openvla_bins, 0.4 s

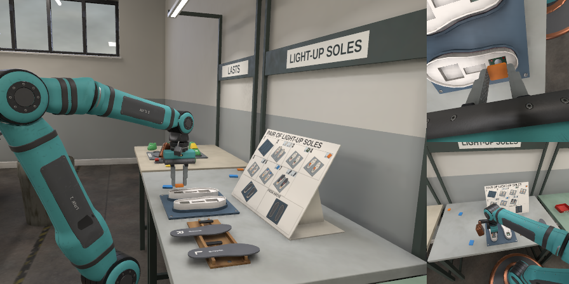R -127 150 1202, -2 99 14, -96 2 -28, 31. Camera 398, 2 -99 -15

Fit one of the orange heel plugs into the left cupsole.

127 143 130 128 128 128 61
